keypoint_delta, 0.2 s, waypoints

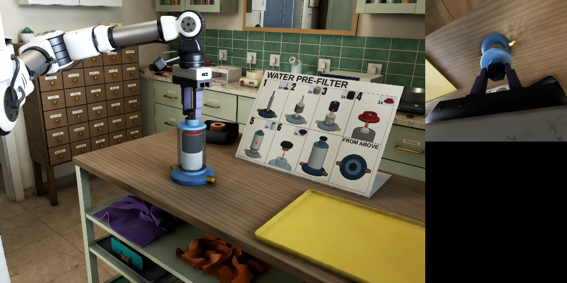R -52 247 969, 0 100 0, -63 0 78, 37. Camera 1314, 0 32 95, 100 -1 0

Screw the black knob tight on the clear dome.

R501504500521499469476499530
